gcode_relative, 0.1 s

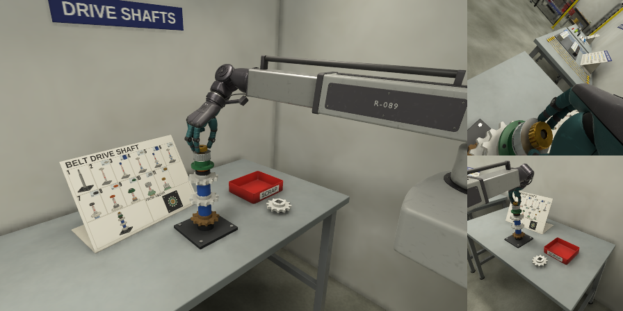R 671 308 302, 10 3 -99, -20 98 1, 38, tips 15 21 122, 24 74 123, 6 75 123, -8 29 70, -18 32 61. Base. Camera -82 680 560, 79 -51 -33, -55 -84 -1

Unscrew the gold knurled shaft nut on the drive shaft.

G91 G1 X-0.5 Y0.0 Z-0.2 A-0.1 B0.1 C-11.3 S39.6
M100 (ring) 0.2 0.8 3.3
